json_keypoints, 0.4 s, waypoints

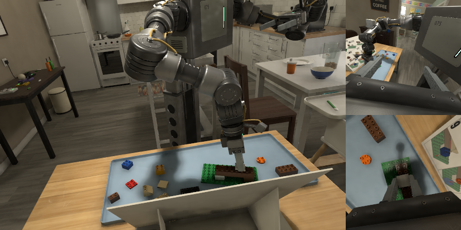R 488 -398 71, 22 2 -97, 50 -86 10, 31. L 376 53 438, -51 -83 -22, -84 54 -6, 110. Camera 743 -934 568, -64 62 -46, 73 68 -10
{"right": {"points": [461.0, -400.6, 188.4, 474.9, -376.6, 68.9, 500.2, -420.3, 73.9]}, "left": {"points": [437.4, 152.7, 464.2, 321.0, 88.0, 434.2, 430.4, 18.2, 442.0]}}

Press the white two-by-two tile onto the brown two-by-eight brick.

{"right": {"points": [459.8, -404.1, 185.2, 476.1, -384.0, 66.2, 496.9, -419.8, 70.3]}, "left": {"points": [437.4, 152.5, 464.2, 321.0, 87.8, 434.2, 430.4, 18.0, 441.9]}}
